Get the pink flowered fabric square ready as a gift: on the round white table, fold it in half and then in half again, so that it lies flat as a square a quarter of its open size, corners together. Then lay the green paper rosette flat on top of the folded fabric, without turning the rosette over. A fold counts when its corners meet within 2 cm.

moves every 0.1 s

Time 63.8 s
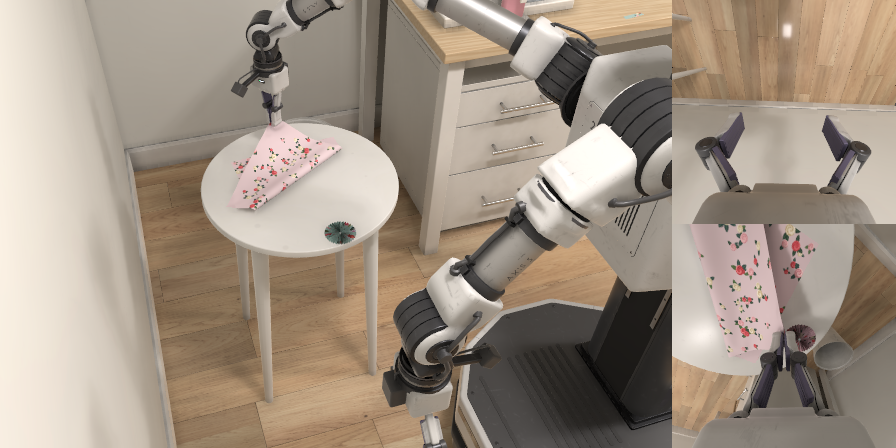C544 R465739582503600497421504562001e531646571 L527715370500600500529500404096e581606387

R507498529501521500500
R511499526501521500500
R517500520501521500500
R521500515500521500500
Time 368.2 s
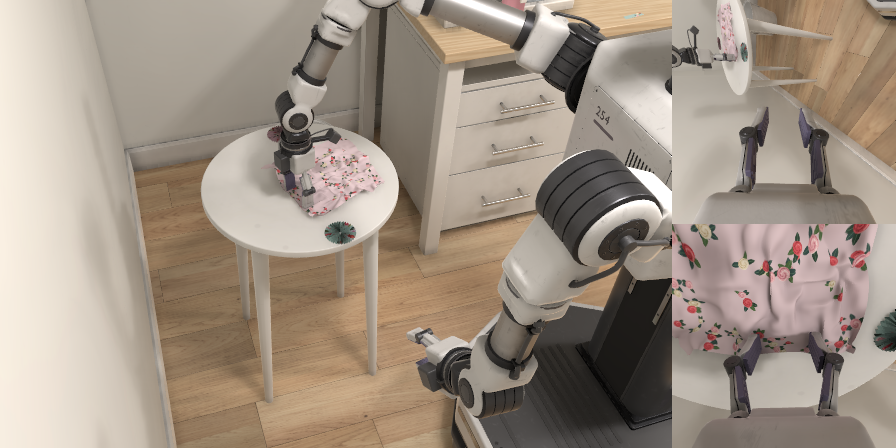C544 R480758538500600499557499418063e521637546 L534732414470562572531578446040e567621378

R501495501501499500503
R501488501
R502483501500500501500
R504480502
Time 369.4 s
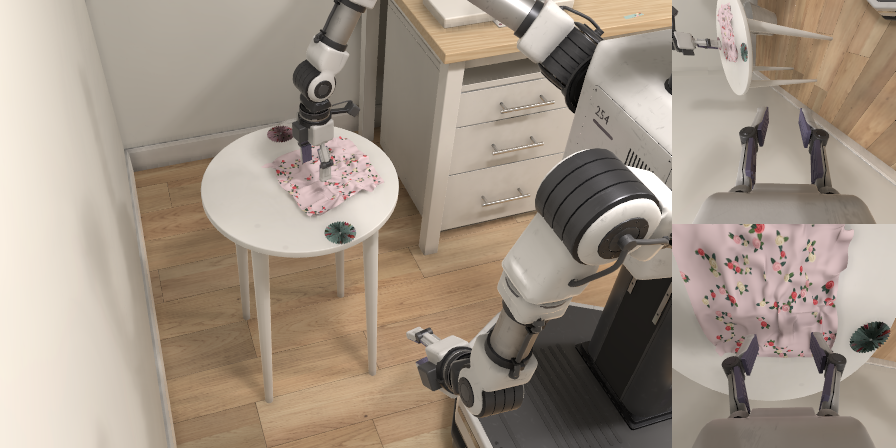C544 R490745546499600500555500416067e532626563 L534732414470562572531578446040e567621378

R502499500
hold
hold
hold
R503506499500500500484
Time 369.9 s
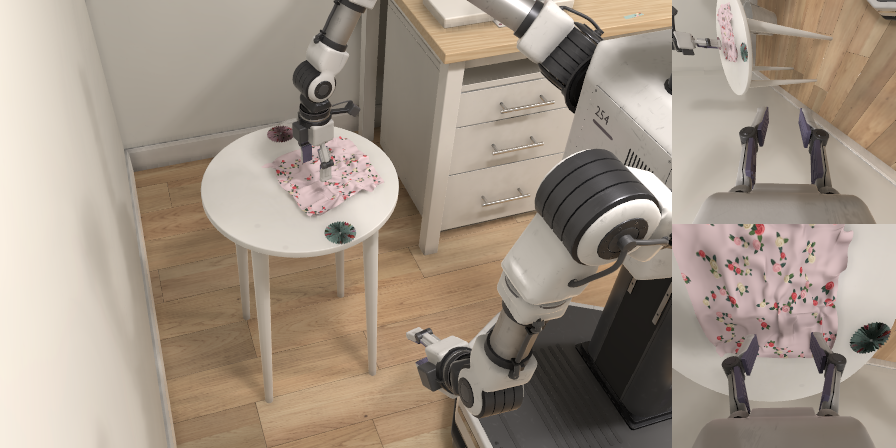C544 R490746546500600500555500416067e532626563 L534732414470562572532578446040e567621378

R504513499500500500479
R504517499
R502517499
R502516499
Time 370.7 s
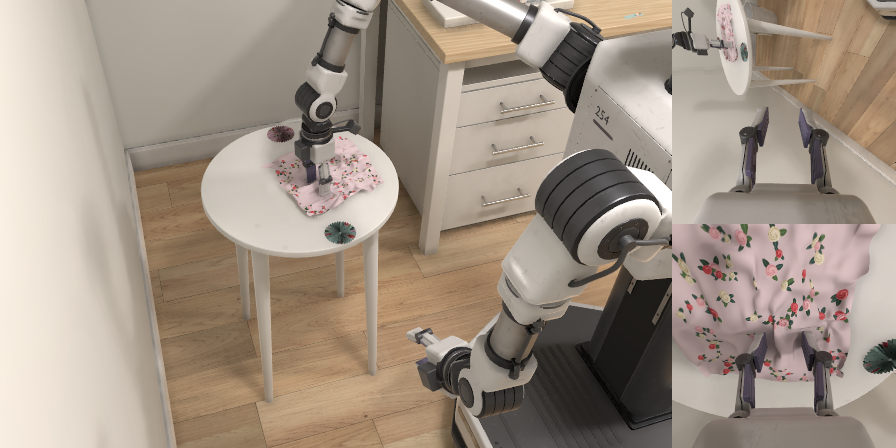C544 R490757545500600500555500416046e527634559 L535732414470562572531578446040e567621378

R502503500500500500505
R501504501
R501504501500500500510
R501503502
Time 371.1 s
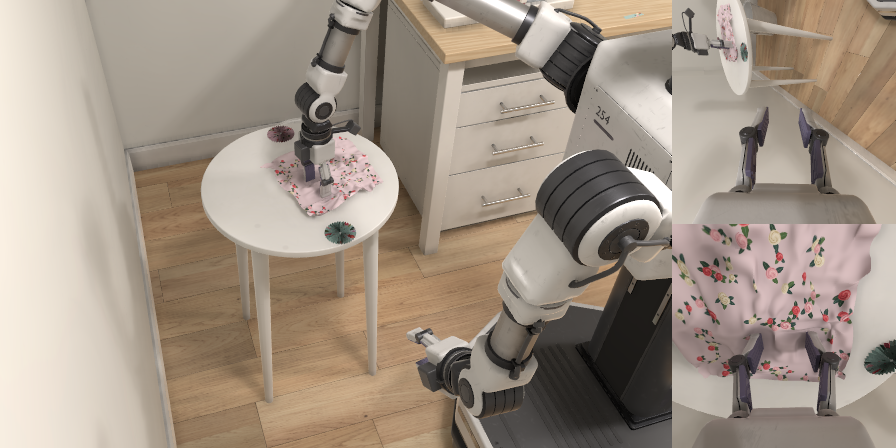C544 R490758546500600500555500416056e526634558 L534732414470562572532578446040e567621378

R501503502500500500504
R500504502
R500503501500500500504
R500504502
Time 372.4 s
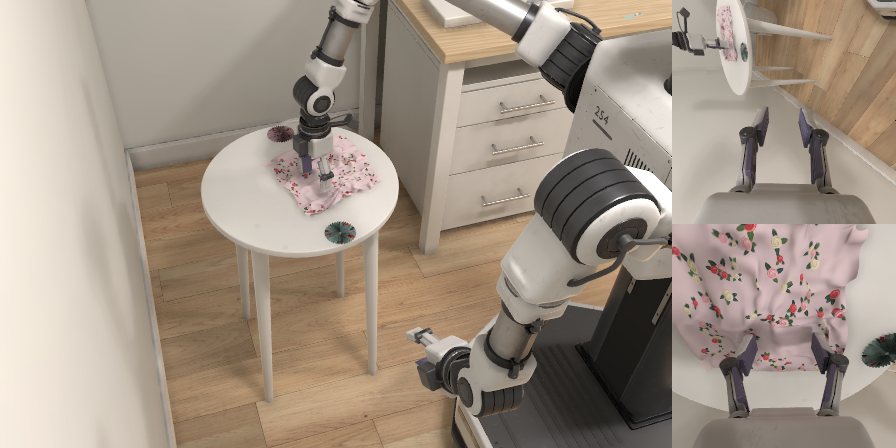C544 R490754546500600500555500416070e528631560 L534732414471562572532578446040e567621378

R500484487500500500488
R499487484
R498489482500500500492
R498491479
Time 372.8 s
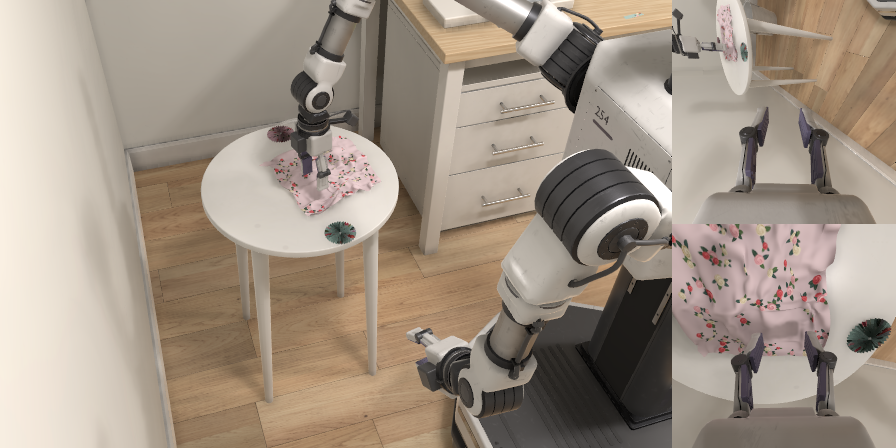C544 R489748540500600500555500416047e528627555 L534732414470562572532578446040e567621378

R499492477500500500488
R498494475
R498495476
R499497484
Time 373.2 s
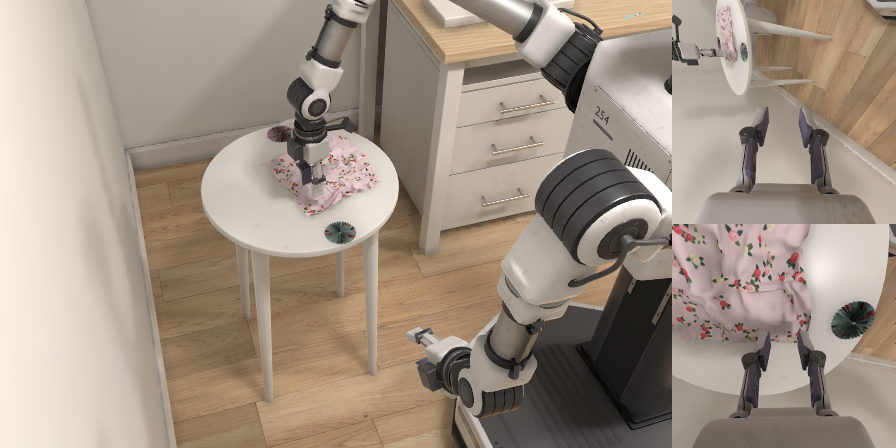C544 R488746532500600500555500416035e526624545 L534732414470562572532578446040e567621378

hold
hold
hold
hold
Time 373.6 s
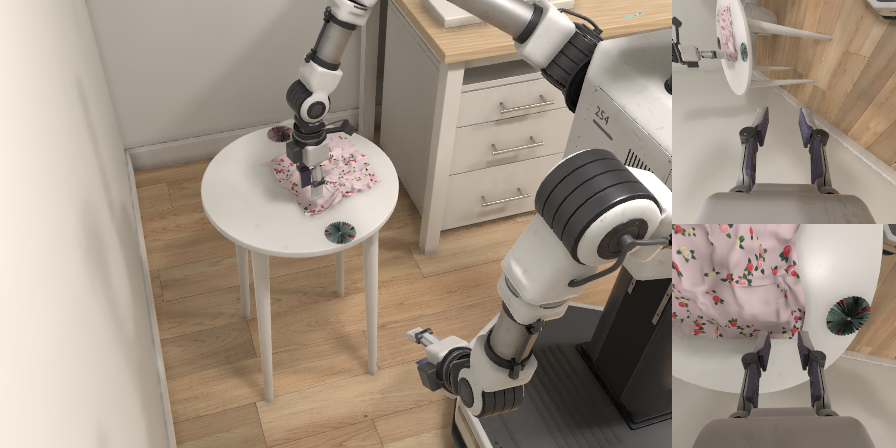C544 R487746529500600500555500416035e526624544 L534732414470562572532578446040e567621378

R499507498496500498481
R496515496493500495476
R496521497493500495500
R498521498495500498500
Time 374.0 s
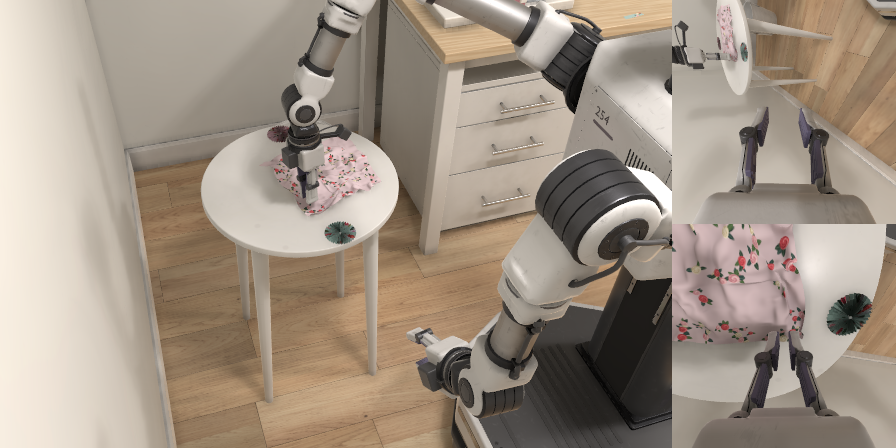C544 R486751528505600493555492417011e524629543 L534732414470562572532578446040e567621378

R501519499
R501514499
R501508499500500500500
R501502500500500500508
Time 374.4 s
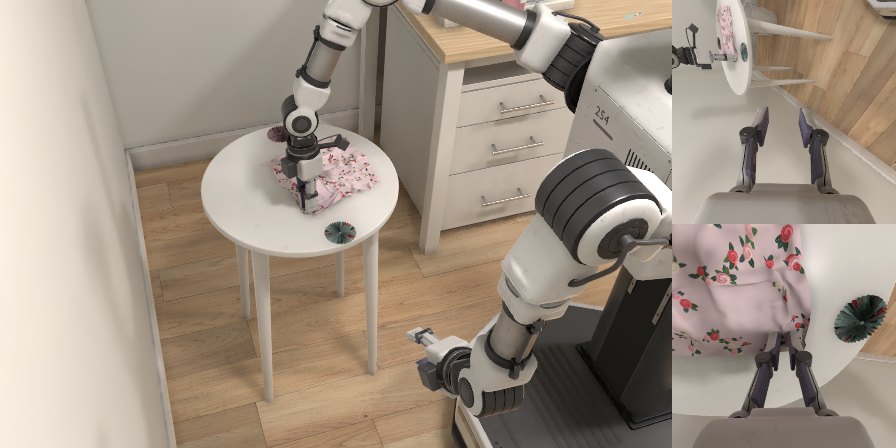C544 R486757528505599491554490417011e521634542 L535732414470562572531578446040e567621378

R503502498
R504502497501500500516
R504501496
R504501496501500501507
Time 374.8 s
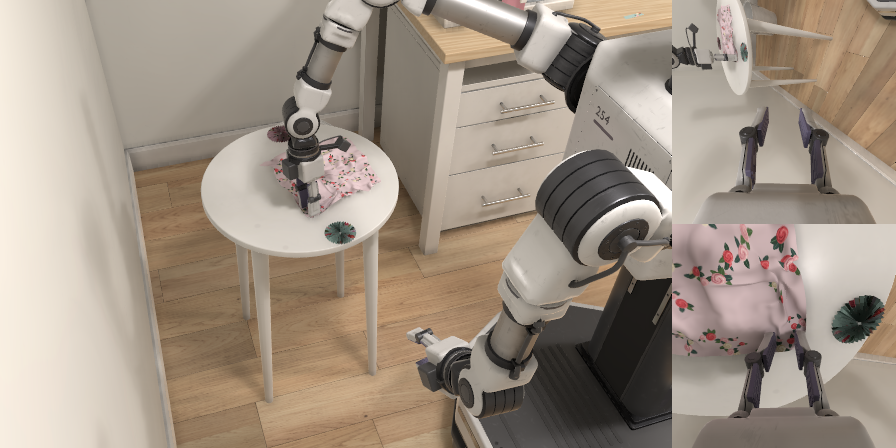C544 R486757527505600492555491417027e521634541 L534732414470562572532578446040e567621378

R505501496
R505501496501500501508
R505501495
R504501495501500500500
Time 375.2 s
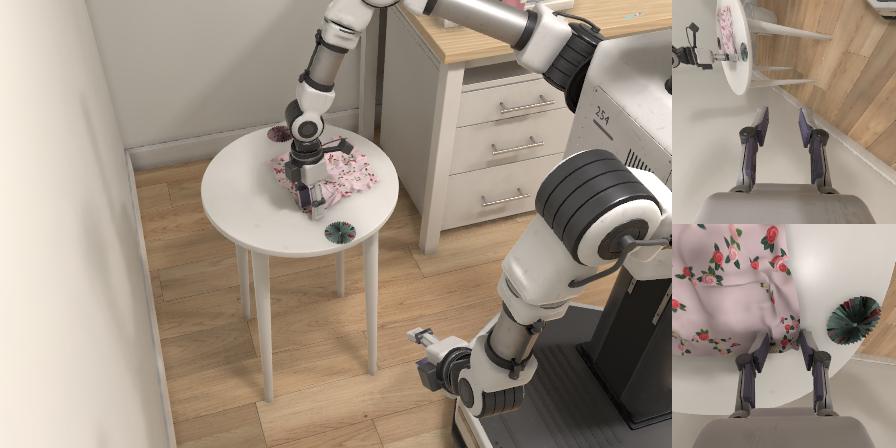C544 R487757525504600494555493417044e521633539 L534732414470562572532578446040e567621378

R504501497
hold
hold
hold
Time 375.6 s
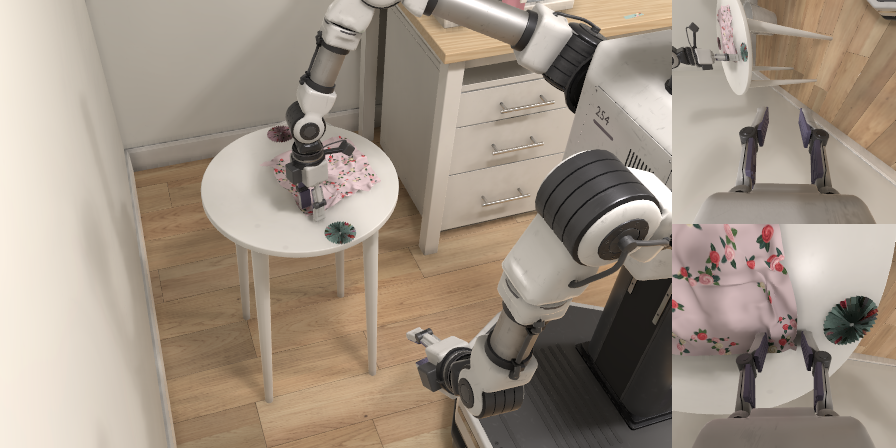C544 R488757525504600495555493417044e521633538 L534732414470562572531578446040e567621378

R502495500500500500503
R502488500
R501482501
R501481503
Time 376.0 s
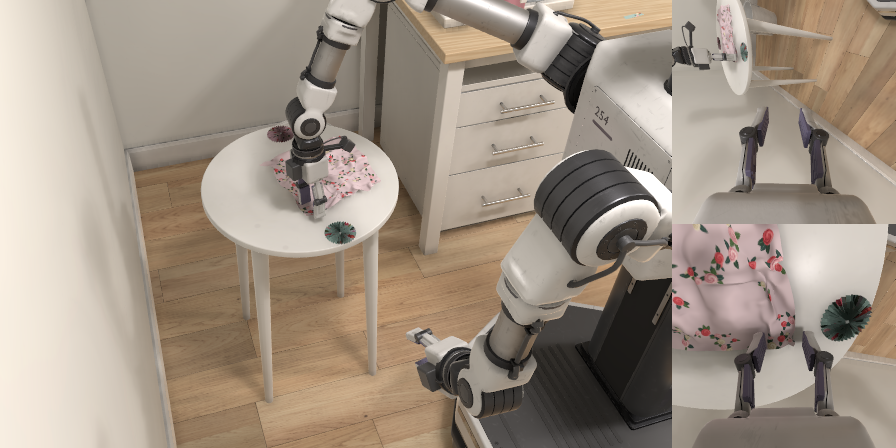C544 R488753525504600495555494417047e523630539 L534732414471562572532578446040e567621378

R501482506
R501484509500500500497
R500485513501500501500
R500487517502500501497
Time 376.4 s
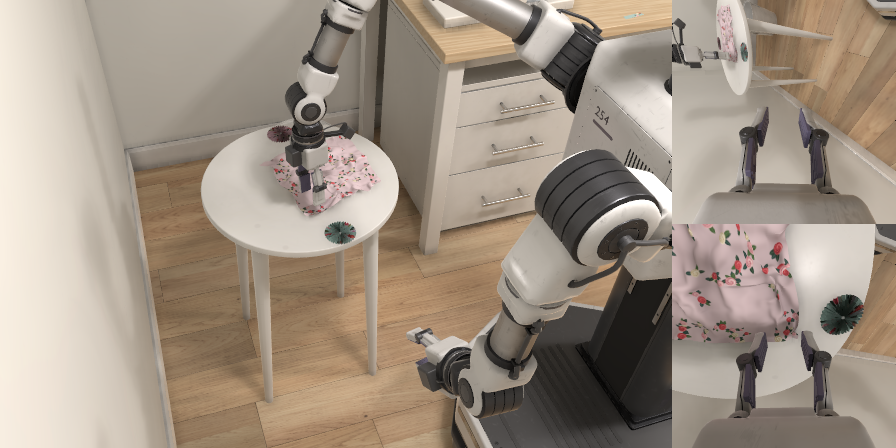C544 R488747528503600495555494417044e526625545 L534732414470562572532578446040e567621378

R499488520
R499489522502501501496
R498491525502500501500
R498493528503500501493
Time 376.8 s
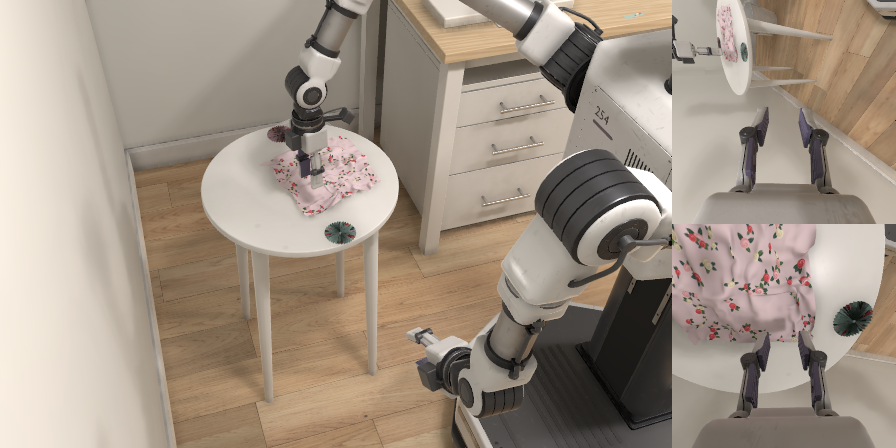C544 R487743537502600497554496416037e529624554 L534732414470562572532578446040e567621378

R497494532503500501500
R498496531503500502500
R499498521
R500498509
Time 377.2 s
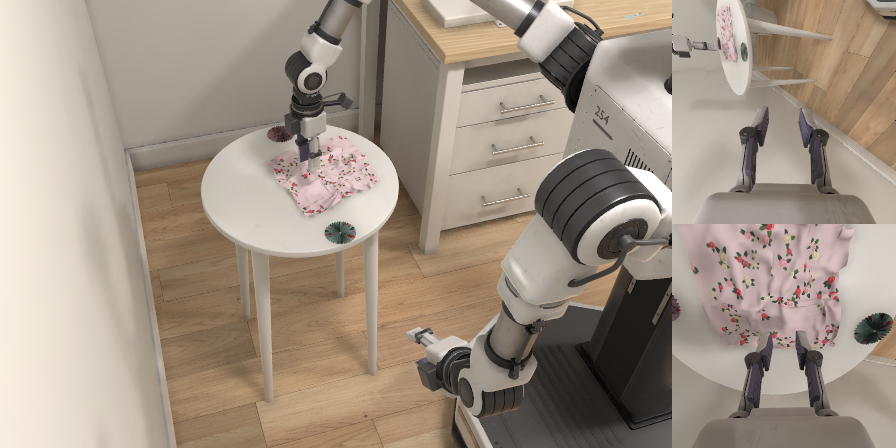C544 R486742548500600499555499416030e533625564 L534732414470562572531578446040e567621378

R501498501
hold
hold
hold
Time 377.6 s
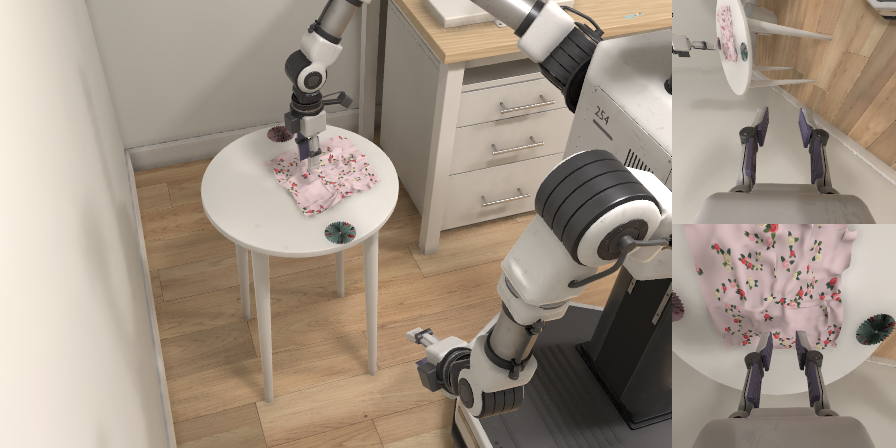C544 R486742549500600500555500416030e533625564 L534732414470562572532578446040e567621377

R500508500
R498516500
R497521500
R498521500
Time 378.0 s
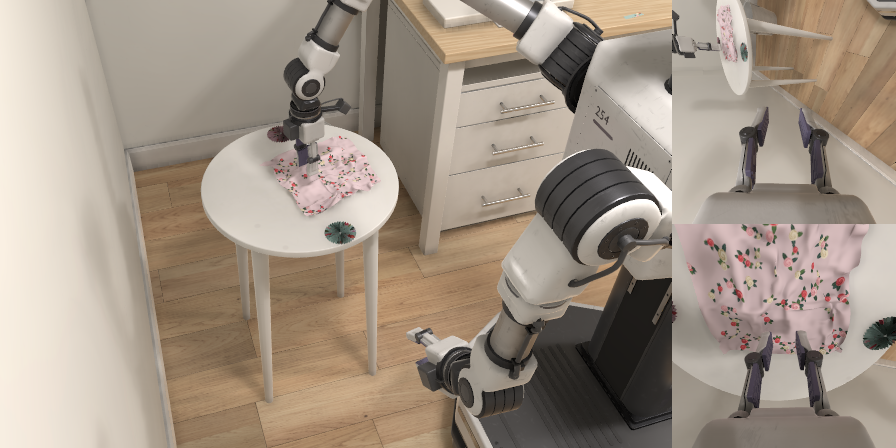C544 R485747549500600500555500416030e530629562 L534732414470562572532578446040e567621378

R500520500
R501520500
R501517500
R500514500
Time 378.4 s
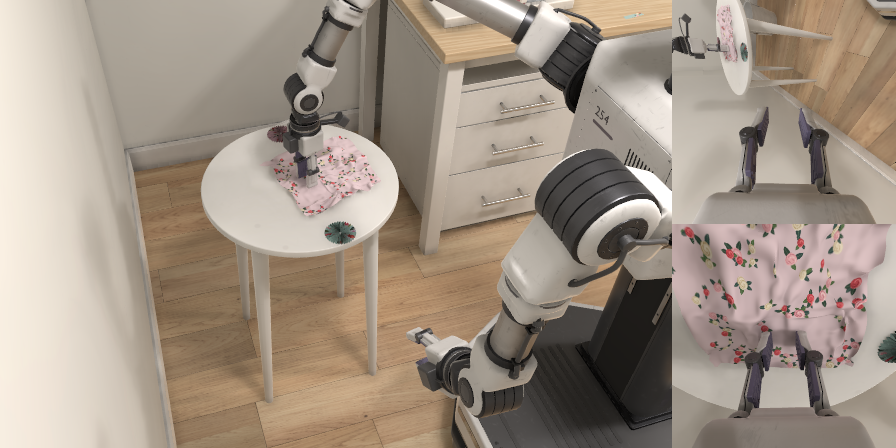C544 R484756549500600500555500416030e526635559 L534732414470562572532578446040e567621378

R498507498
R495502495
R492502493
R489502492
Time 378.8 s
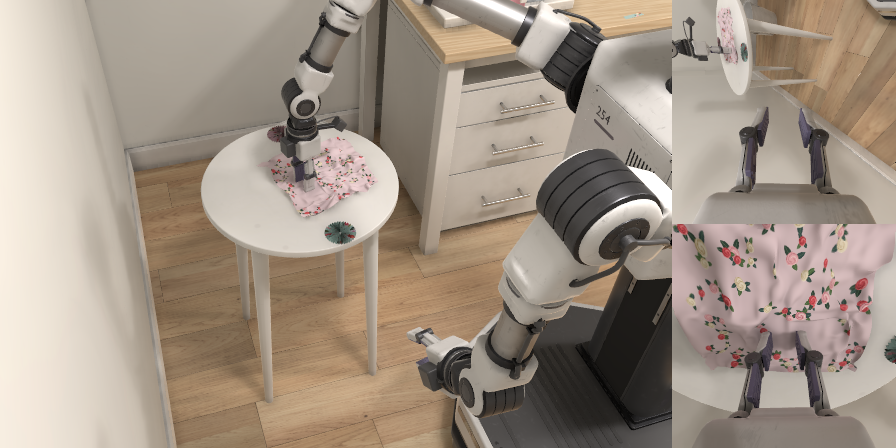C544 R483757548500600500555500416030e524636556 L535732414470562572531578446040e567621378

R488502492
R488502492
R490502492
R492502493
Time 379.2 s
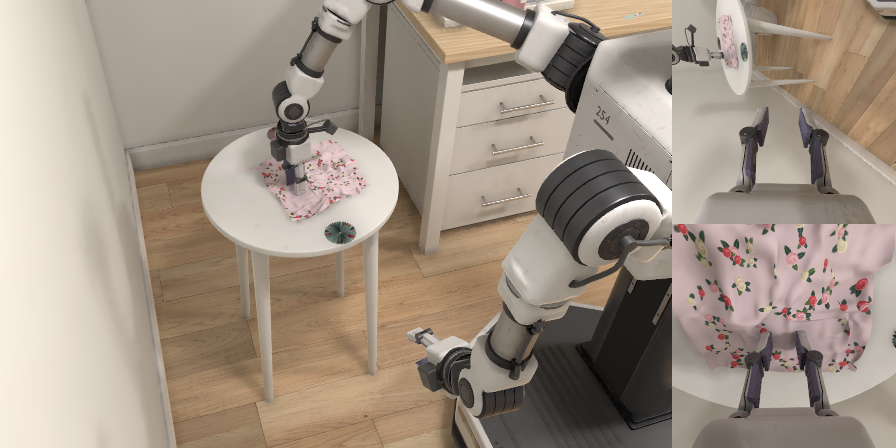C544 R477757544500600500555500416030e522638550 L534732414470562572531578446040e567621378

R496502496
hold
hold
R501494500
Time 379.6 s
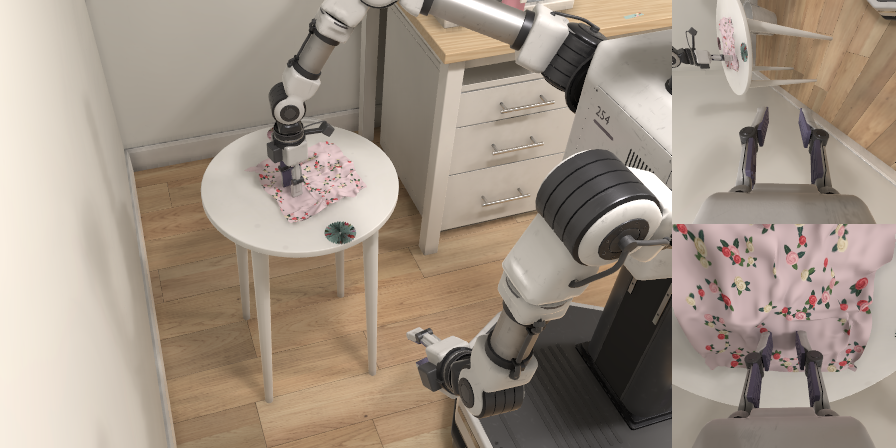C544 R476757543500600500555500416030e522638549 L535732414470562572531578446040e567621378

R501487500
R503480502
R505478504500500500504
R509480510
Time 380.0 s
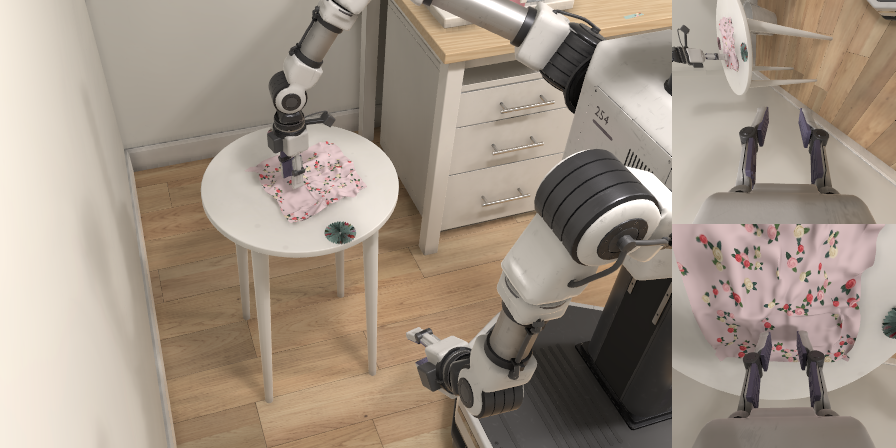C544 R477750545500600500555500416034e524633552 L534732414470562572531578446040e567621378

R513482516500500500507
R517483524
R521485530500500500507
R526489537
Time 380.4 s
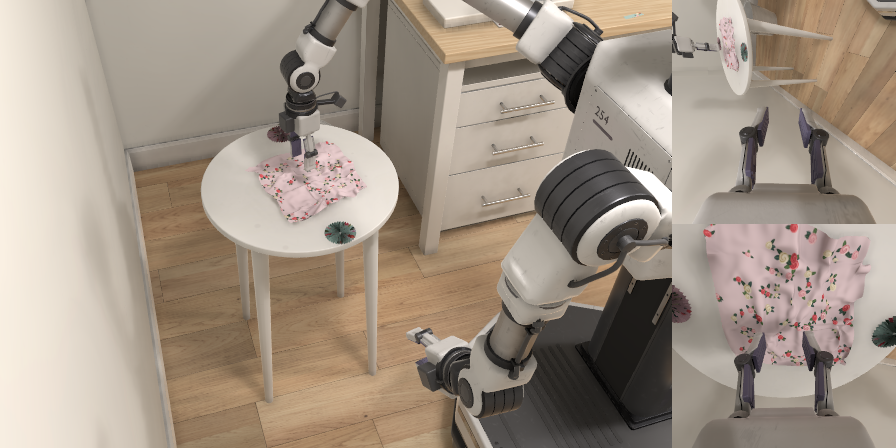C544 R484744555500600499555500416047e532629565 L534732414471562572531578446040e567621378

R530494541501500499507
R531500543
R530505543501500500505
R528510540
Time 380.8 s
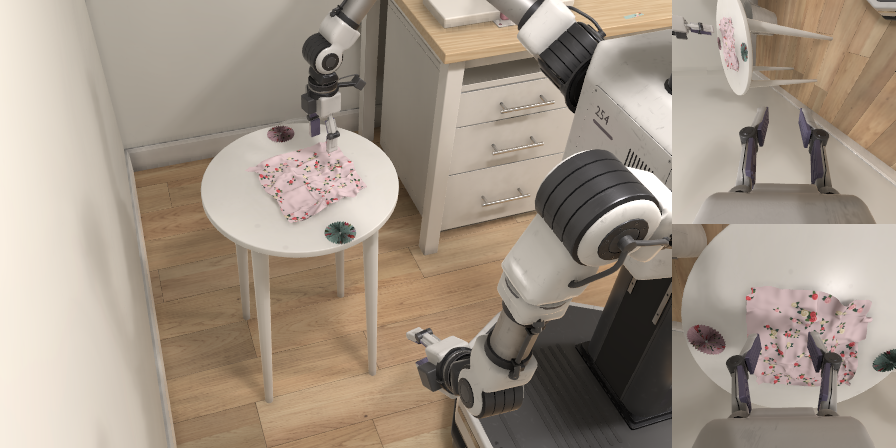C544 R493744569499600499555500416060e547634589 L534732414470562572531578446040e567621377

R524513534
R515509521
hold
R503499501
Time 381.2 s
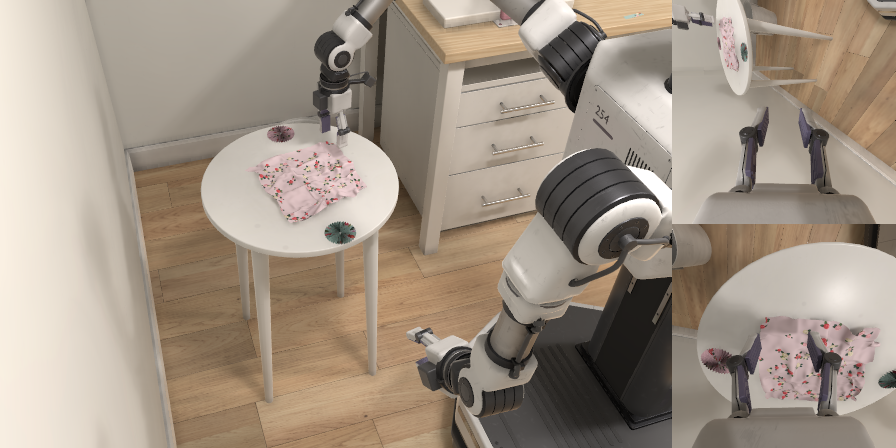C544 R499748578499600499555500416060e557643600 L534732414470562572532578446040e567621377

hold
R502499500
hold
hold
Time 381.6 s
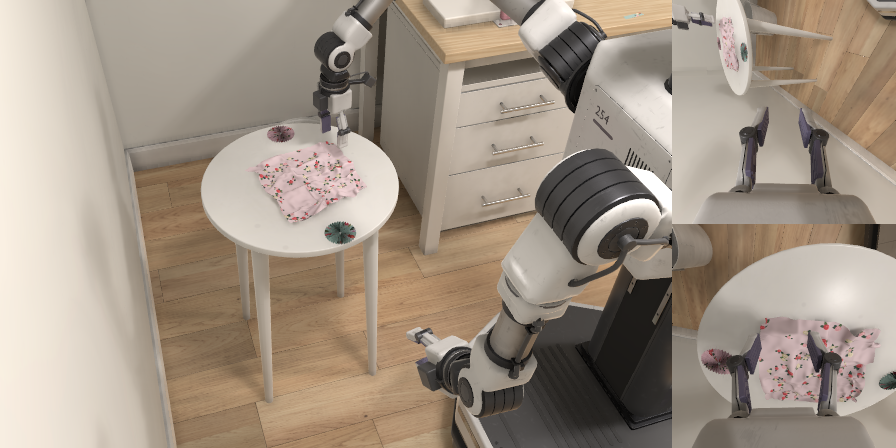C544 R500748578500600500555500416060e557643600 L534732414471562572532578446040e567621377

R505505497500502500494
R508513495500504500500
R508518495
R504518498
